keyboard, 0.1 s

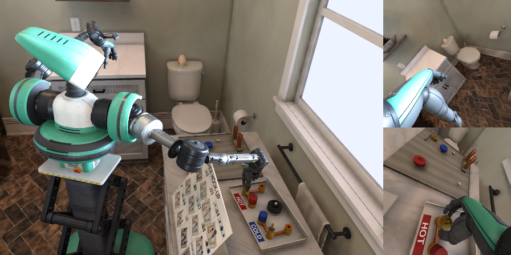R 298 1012 1038, -1 98 -22, 6 22 97, 40, tips 15 19 125, 24 74 126, 7 74 125, -10 41 66, -22 39 59. L -394 647 1534, 0 100 0, -22 0 -97, 96, tips 15 12 123, 21 -106 124, 4 -106 125, -13 -107 122, -28 -104 102. Base. Camera 1884, 3 56 83, 100 -4 0

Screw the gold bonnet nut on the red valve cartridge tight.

R> q12
